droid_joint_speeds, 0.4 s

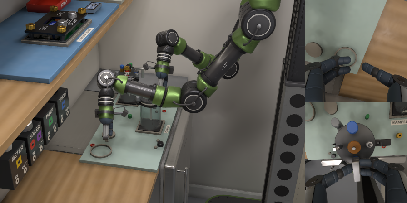R joints -35 15 113 32 -98 135, 444 98 191, 6 2 -100, 3 -100 -2, 11, tips 0 -14 128, 12 14 130, -12 14 130. L joints 7 27 79 -41 -105 -96, 606 360 107, 0 0 -100, -22 98 0, 22, tips 0 20 130, 12 -19 131, -12 -19 130. Torso joints 699. Base. Camera 124 1795 1117, 18 -85 -49, -98 -21 0

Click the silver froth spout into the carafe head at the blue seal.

[0.00, -0.02, -0.02, 0.00, 0.03, -0.02, 1.00, 0.000, 0.000, 0.000, 0.000, 0.000, 0.000, 0.000, 0.000, 0.000, 0.00, 0.00, 0.00, 0.00, 0.00, 0.00, 0.82, 0.000, 0.000, 0.000, 0.000, 0.000, 0.000, 0.000, 0.000, 0.000, 0.000, 0.000, 0.000, 0.000]
